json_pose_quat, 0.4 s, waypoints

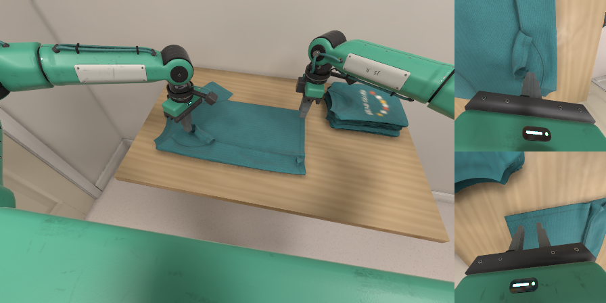R 671 -161 58, -7 1 -100, -100 4 7, 27. L 539 203 59, -6 1 -100, -90 43 6, 0. Base. Camera 127 11 562, 56 9 -82, 15 -99 0
{"right": {"position": [0.671, -0.161, 0.058], "rotation": [0.025, 0.693, -0.720, -0.027], "gripper": 0.027}, "left": {"position": [0.539, 0.203, 0.059], "rotation": [0.022, 0.535, -0.844, -0.023], "gripper": 0.000}, "base": [0.000, 0.000, 0.000]}

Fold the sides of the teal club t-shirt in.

{"right": {"position": [0.689, -0.161, 0.050], "rotation": [0.000, 0.693, -0.720, -0.001]}, "left": {"position": [0.534, 0.203, 0.060], "rotation": [0.000, 0.518, -0.855, 0.000], "gripper": 0.004}}
